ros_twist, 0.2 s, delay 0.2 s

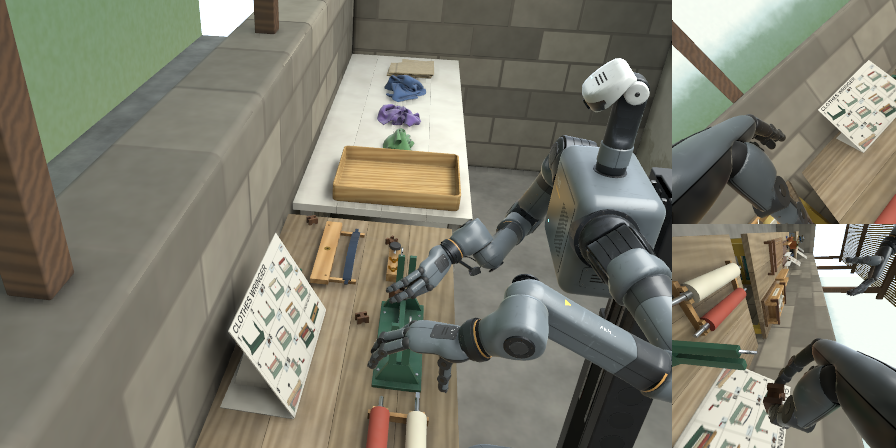R 464 42 281, 80 -2 -60, 13 98 15, 48, tips 16 26 124, 25 64 126, 6 117 123, -18 107 121. L 432 499 473, 28 -6 -96, -93 24 -29, 96, tips 17 13 122, 29 -106 123, 6 -107 125, -18 -107 121. Base. Camera 455 1258 1225, 12 -84 -53, -99 -16 2

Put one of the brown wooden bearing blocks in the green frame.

right_twist: {linear: {x: -0.011, y: 0.035, z: -0.005}, angular: {x: 0.00, y: 0.00, z: 0.03}}
right_gripper: {position: 0.033}
right_thumb: {thumb_x: 0.000, thumb_y: 0.000, thumb_z: 0.000}
right_index: {index_x: 0.000, index_y: 0.000, index_z: 0.000}
right_middle: {middle_x: 0.000, middle_y: 0.000, middle_z: 0.000}
right_ring: {ring_x: 0.000, ring_y: 0.000, ring_z: 0.000}
left_twist: {linear: {x: 0.000, y: 0.000, z: 0.000}, angular: {x: 0.00, y: 0.00, z: 0.00}}
left_gripper: {position: 0.096}
left_thumb: {thumb_x: 0.000, thumb_y: 0.000, thumb_z: 0.000}
left_index: {index_x: 0.000, index_y: 0.000, index_z: 0.000}
left_middle: {middle_x: 0.000, middle_y: 0.000, middle_z: 0.000}
left_ring: {ring_x: 0.000, ring_y: 0.000, ring_z: 0.000}
cmd_vel: {linear: {x: 0.000, y: 0.000}, angular: {z: 0.00}}
